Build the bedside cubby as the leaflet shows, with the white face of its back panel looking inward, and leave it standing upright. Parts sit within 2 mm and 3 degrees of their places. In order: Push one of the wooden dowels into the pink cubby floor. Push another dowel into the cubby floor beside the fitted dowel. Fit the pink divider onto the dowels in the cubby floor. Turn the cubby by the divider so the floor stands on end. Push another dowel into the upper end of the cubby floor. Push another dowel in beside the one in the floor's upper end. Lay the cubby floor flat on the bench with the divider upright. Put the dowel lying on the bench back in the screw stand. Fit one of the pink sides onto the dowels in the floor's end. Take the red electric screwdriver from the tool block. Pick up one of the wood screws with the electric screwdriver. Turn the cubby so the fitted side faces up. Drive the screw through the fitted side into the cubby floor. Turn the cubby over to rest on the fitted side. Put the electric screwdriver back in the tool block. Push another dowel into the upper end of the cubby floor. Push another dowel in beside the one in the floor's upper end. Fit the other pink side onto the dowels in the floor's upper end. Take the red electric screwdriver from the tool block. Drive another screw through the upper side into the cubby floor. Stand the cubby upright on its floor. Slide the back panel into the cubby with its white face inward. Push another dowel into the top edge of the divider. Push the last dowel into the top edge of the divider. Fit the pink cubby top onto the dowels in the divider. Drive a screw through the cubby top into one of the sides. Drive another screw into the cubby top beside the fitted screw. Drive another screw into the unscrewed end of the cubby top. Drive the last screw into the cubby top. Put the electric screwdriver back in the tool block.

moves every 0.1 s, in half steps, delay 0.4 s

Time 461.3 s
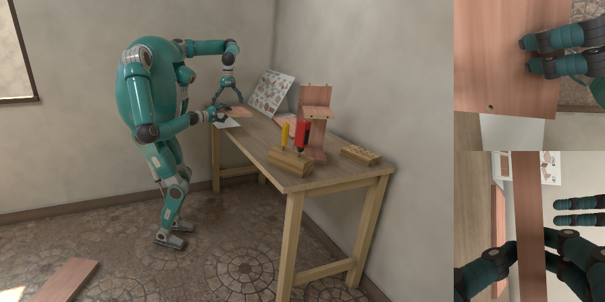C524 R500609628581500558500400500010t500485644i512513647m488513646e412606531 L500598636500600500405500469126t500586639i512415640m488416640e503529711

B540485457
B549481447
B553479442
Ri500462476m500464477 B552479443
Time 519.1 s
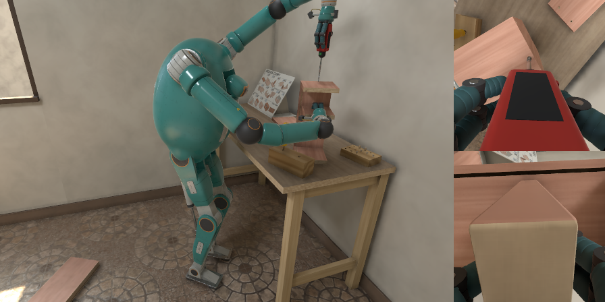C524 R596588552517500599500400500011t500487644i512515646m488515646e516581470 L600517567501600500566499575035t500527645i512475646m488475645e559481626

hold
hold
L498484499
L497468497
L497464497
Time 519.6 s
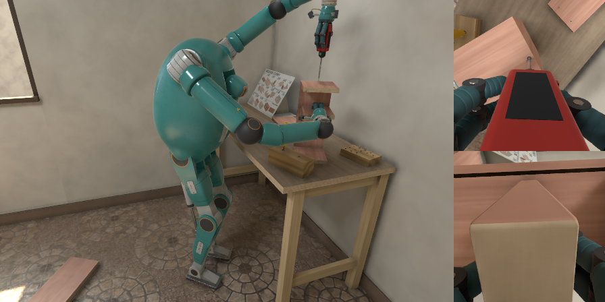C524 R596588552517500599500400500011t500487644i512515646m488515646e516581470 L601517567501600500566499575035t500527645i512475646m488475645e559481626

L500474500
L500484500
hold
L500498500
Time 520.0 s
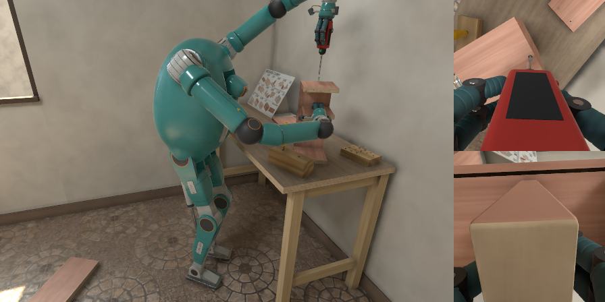C524 R596588552517500599500400500011t500487644i512515646m488515646e516581470 L600512567501600500566499575035t500527645i512475646m488475645e558479624

hold
hold
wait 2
L501500502
hold
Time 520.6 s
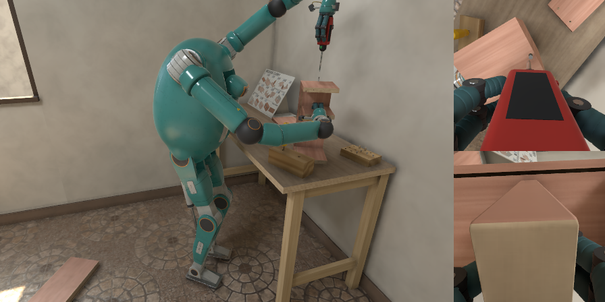C524 R596588552517500599500400500011t500487644i512515646m488515646e516581470 L600510567501600500566500575035t500527645i512475646m488475645e558479623

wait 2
L500500500
L500504500
L500508500
L501510502
L501510502
L501510502
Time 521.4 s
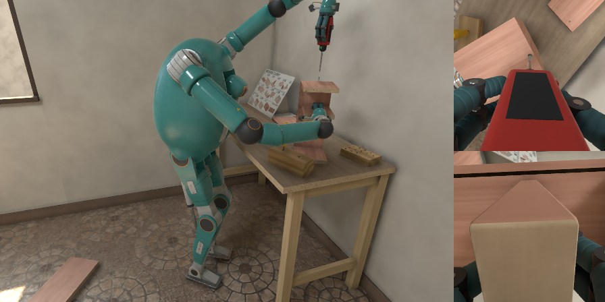C524 R596588552517500599500400500011t500487644i512515646m488515646e516581470 L600511567501600500566500575035t500527645i512475646m488475645e558479624

L500510500
L500508500
L500506500
L500504500
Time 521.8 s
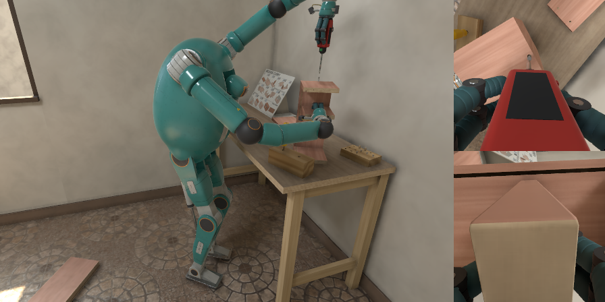C524 R596588552517500599500400500011t500487644i512515646m488515646e516581470 L600513567501600500566499575035t500527645i512475646m488475645e559480625

L500502500
hold
hold
hold
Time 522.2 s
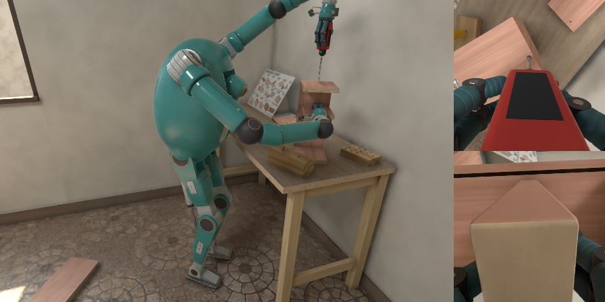C524 R596588552517500599500400500011t500487644i512515646m488515646e516581470 L601515568501600500566499575035t500527645i512475646m488475645e559480626

L500500500
L500502500
L500504500
L498506501
L498508501
L500508500
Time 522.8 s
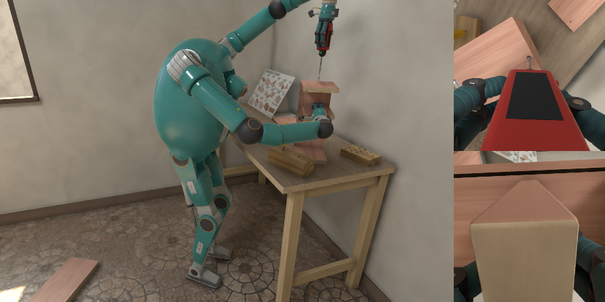C524 R596588552517500599500400500011t500487644i512515646m488515646e516581470 L601516568501600500566500575035t500527645i512475646m488475645e559481626

hold
L502506499
L502504499
hold
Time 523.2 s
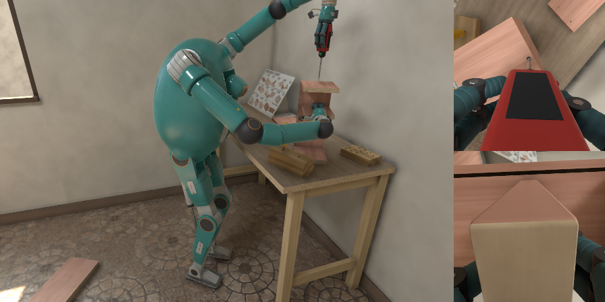C524 R596588552517500599500400500011t500487644i512515646m488515646e516581470 L600517568501600500566499575035t500527645i512475646m488475645e559481627

hold
hold
L500506500
L500512500
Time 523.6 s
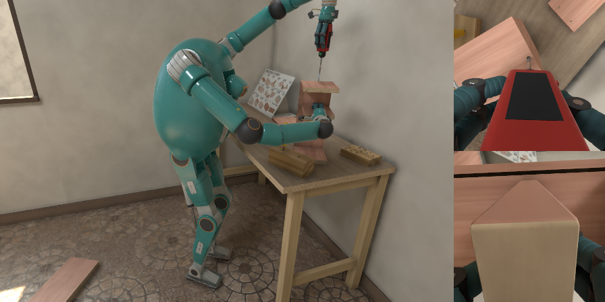C524 R596588552517500599500400500011t500487644i512515646m488515646e516581470 L601517568501600500566500575035t500527645i512475646m488475645e560481626

L500518500
L501524502
L502526501
L502528501t500454471i500537483m500537483
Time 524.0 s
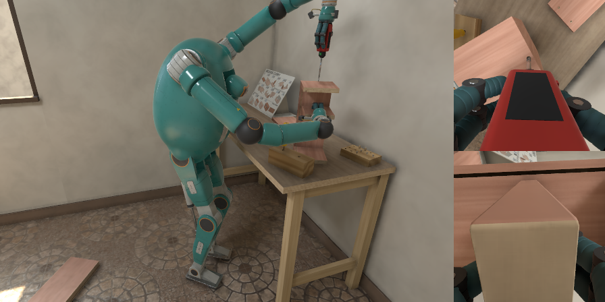C524 R596588552517500599500400500011t500487644i512515646m488515646e516581470 L601517568501600500566499575035t500527645i512475646m488475645e559481627

L502530499
L504530501
L504530501
Rt500539470i500462476
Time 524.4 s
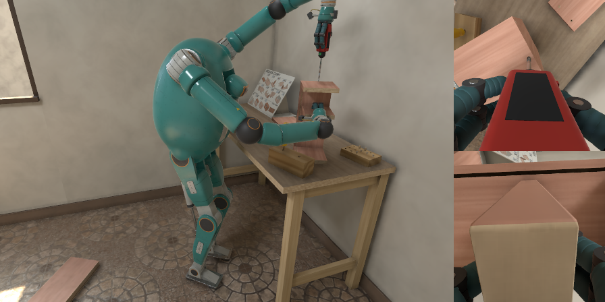C524 R596588552517500599500400500011t500487644i512515646m488515646e516581471 L600517568502600499566499575035t500527645i512475645m488475645e559481627

hold
L503528503
L503528503
L505528503
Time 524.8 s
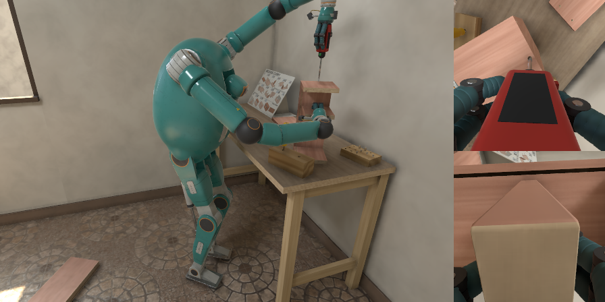C524 R596588552517500599500400500011t500487644i512515646m488515646e516581471 L600518567501600499566500575034t500525643i512474645m488474645e560481627

L505528503
hold
L503530503
hold
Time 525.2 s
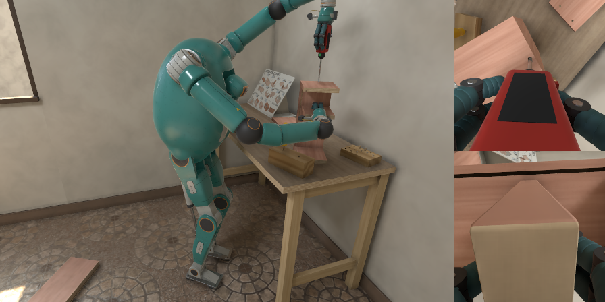C524 R596588552517500599500400500011t500487644i512515646m488515646e516581470 L600518567501600499566500575034t500525643i512474645m488474645e560481627

L505530503
hold
L504530501
L504530501
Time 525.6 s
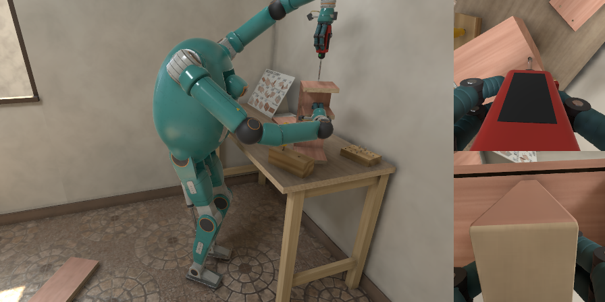C524 R596588552517500599500400500011t500487644i512515646m488515646e516581470 L600519568502600499566500575034t500525643i512474645m488474645e560482628

L505532503
hold
hold
L504532501
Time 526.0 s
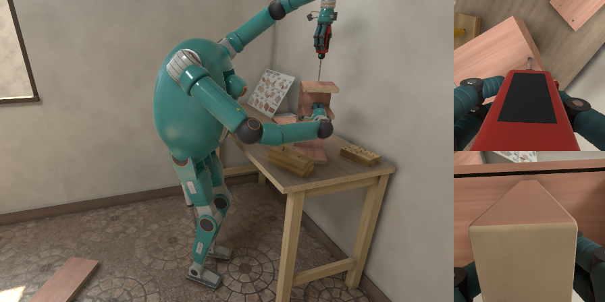C524 R596588552517500599500400500011t500487644i512515646m488515646e516581470 L600519567502600499565500576034t500525643i512474645m488474645e560482628

hold
L505532503
L505532503
L505532503
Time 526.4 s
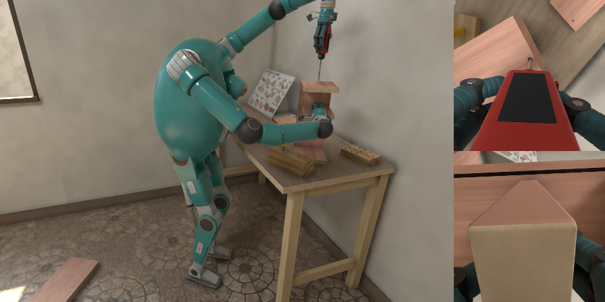C524 R596588552517500599500400500011t500487644i512515646m488515646e516581470 L600519568502600499565500576034t500525643i512474645m488474645e560482628

L504534501
hold
Lt500456474
hold
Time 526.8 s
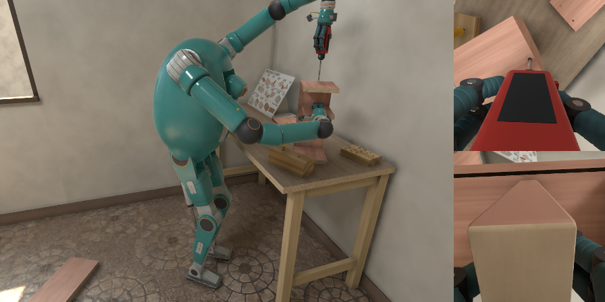C524 R596588552517500599500400500011t500487644i512515646m488515646e516581470 L600520568502600499565500576034t500525643i512473645m488474645e560482628

L505534503
hold
hold
hold
